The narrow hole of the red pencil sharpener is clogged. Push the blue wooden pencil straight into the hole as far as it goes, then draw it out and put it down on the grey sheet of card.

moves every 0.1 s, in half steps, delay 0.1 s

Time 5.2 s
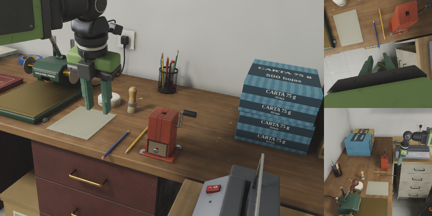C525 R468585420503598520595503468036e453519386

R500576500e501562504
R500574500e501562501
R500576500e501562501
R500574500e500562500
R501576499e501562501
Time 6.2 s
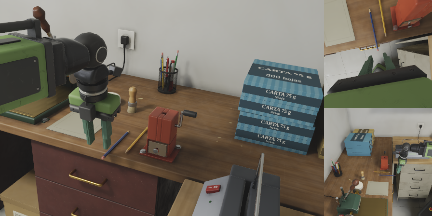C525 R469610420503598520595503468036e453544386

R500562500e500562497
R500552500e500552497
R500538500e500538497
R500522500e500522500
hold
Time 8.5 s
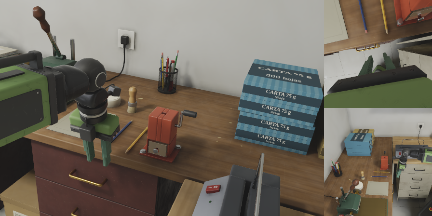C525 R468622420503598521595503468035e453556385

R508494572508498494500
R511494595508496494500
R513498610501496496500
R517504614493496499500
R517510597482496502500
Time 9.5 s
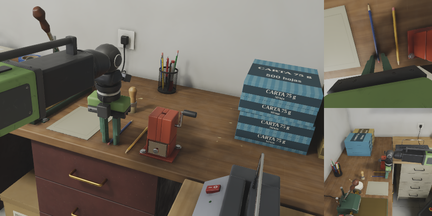C525 R473623447503600509596500471024e459556418

hold
R501500501
hold
R501500501501500499476
hold
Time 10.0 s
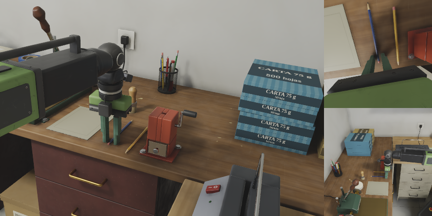C525 R473623447502600506596500471023e460556421

hold
hold
hold
R503500500500500500500
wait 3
R500490500e500490497
R500476500e500476497
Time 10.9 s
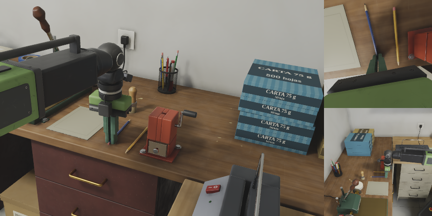C525 R473623448502600506596500471006e460556421

R500462500e499462499
R500460500e501462499
hold
hold
hold
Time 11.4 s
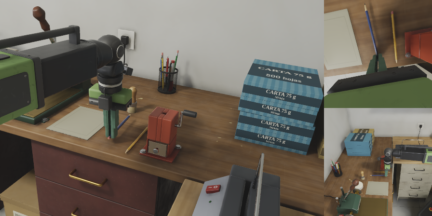C525 R473617448502600506596500471006e460550421

hold
R510498493496496487500
R521496487490490473500
R535488478482482455500
R546474475475474442500
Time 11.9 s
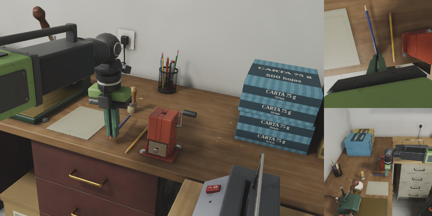C525 R475617447509599504596492474006e459550421

R556456474468468433500
R559434477461466428500
R559414479455466426500
R555394484451466427500
R549378487444468429500
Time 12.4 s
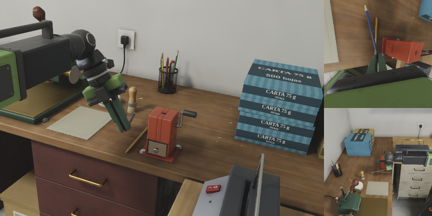C525 R485607442552585489585448501006e444550425

R541364492440470433500
R532354495434476436500
R523346497430480440500
R516342498424486446500
R510342498419492452500
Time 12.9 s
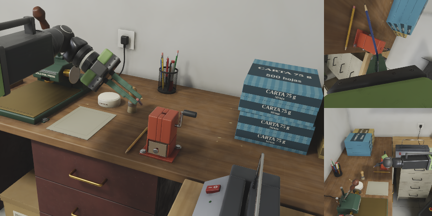C525 R492581440585547474553427542006e431550432

R508352500415498461500
R511364500411502471500
R525386500408504486500
R541410501407502498500
R558440501414496508500
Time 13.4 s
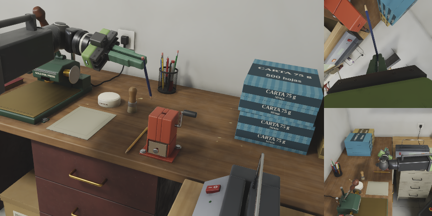C525 R496554440591506460539459582006e429550443

R569466501425492517500
R564486501444488518500
R552498501459488516500
R535502501475490512500
R521504501
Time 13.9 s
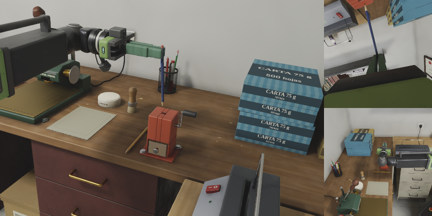C525 R507550440593500464536495593006e437550441

hold
hold
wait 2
R504504499500500503500
R506510497500500506500
R510514496502500507500
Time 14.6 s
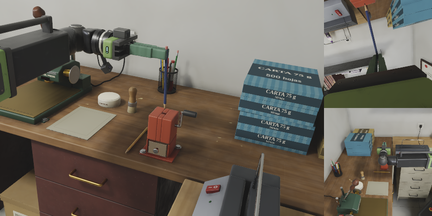C525 R509551440594501466534500594006e439550439

R510516496502500507500
R508516497503500506500
R507514498503500506500
hold
hold
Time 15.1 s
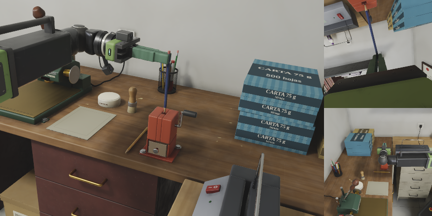C525 R510554440594505466534500594006e440550439

hold
hold
R500502500
R500510500e500510500
R500528500e500526500
R500546500e500544500
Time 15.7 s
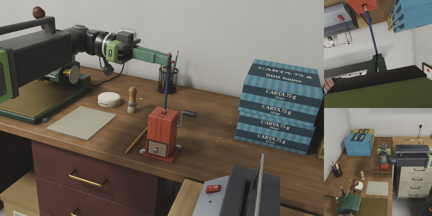C525 R511555440594506466534500594006e440550439

R500558500e500556500
R500558500e500558500
R500548500e500548500
hold
hold
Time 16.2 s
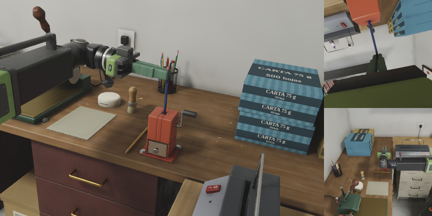C525 R511565440594506466534500594006e440560438

hold
hold
hold
R501506499
R501510499e500506500
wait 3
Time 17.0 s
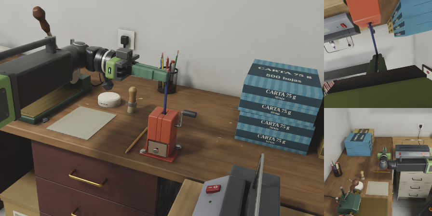C525 R510565439594505466534499594006e440562438

R501510501
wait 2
R501506501
R501494501e500484500
R501476501e500466500
R501452501e500450500
R501432499e500440500
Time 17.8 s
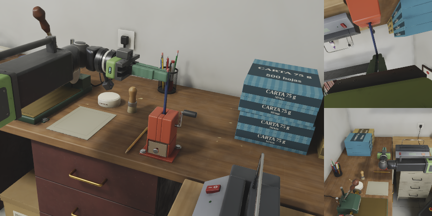C525 R511565440594506466534500594006e440561438

R501426499e500438500
R500428500e500438500
R500438500e500438500
R500456500e500450500
hold
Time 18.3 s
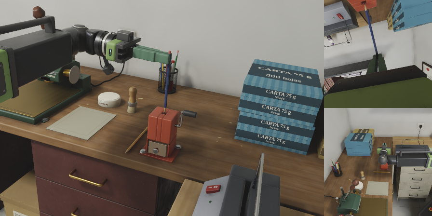C525 R511552440594505466534500594006e440549438

R500492500
hold
hold
R476498505507502496500
R449498512518504493500
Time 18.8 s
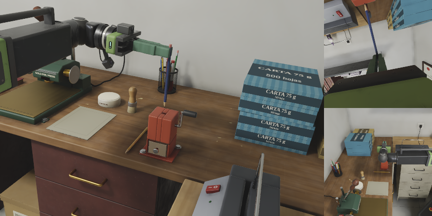C525 R511549440594506466534500594006e440545438

R415512521537504491500
R397534525554504496500
R399570527568502508500
R410602524575502520500
R427630521577502536500
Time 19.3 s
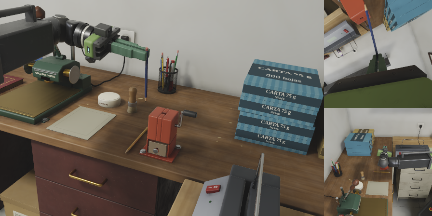C525 R494555444593514467536472589006e428545441

R438648521574502547500
R444656521571504556500
R441656521567508563500
R435650523562512566500
R428640525557516570500
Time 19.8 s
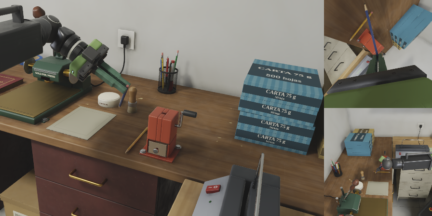C525 R481585448578560483555446564006e424545435

R420628528553520571500
R413614529549524576500
R406598534542526577500
R403580537535526579500
R406560537525522577500
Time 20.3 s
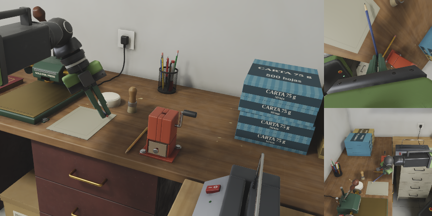C525 R466605453544590497583461540006e430545431

R416540535516518572500
R432522529509512559500
R452510520505508544500
R469504512502504527500
R483500506500502517500
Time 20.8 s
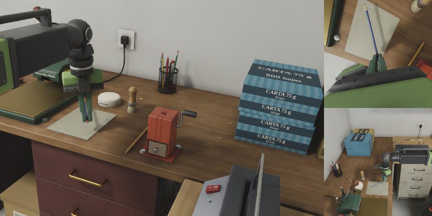C525 R452612459504600504596495528006e441545432

hold
hold
R500500500
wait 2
R500506500
R500518500e497518500
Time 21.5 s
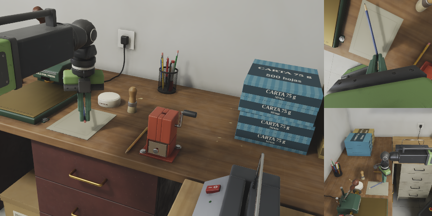C525 R450612460499600504596500527006e443545433

R500536500e497536500
R500550500e499550499
R500554500e499554499
R500544500e499544499
hold
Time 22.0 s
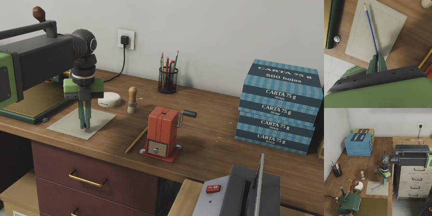C525 R450620460499600504596500527006e443552433

hold
hold
hold
R500500500500500500526
hold
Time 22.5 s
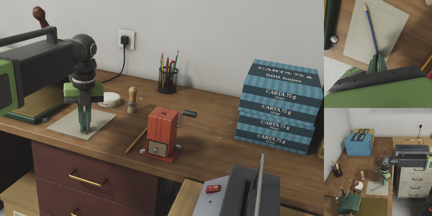C525 R450622460499600504596500527009e443555433

hold
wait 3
R500496500
R500486500e500486500
R500468500e500468500
R500448500e500454500
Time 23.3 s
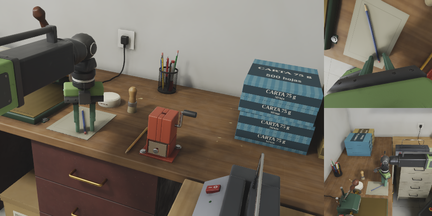C525 R450621460499600504596500527032e443554433

R500432500e500442500
R500426500e500438500
R501424501e500438500
R501428501e500438500
R500438500e499440501
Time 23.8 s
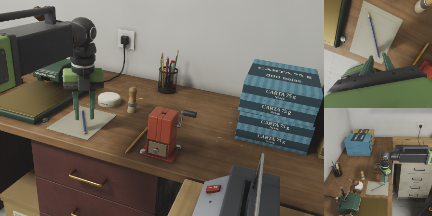C525 R450609460499600504596500527032e443544433

hold
hold
hold
hold
hold
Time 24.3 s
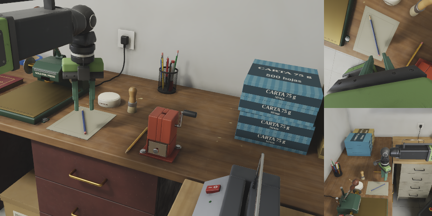C525 R450603460499600504596500527032e443536433

hold
hold
hold
hold
hold
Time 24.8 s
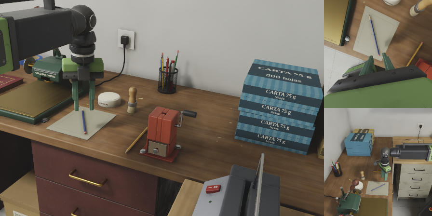C525 R450603460499600504596500527032e443536433

hold
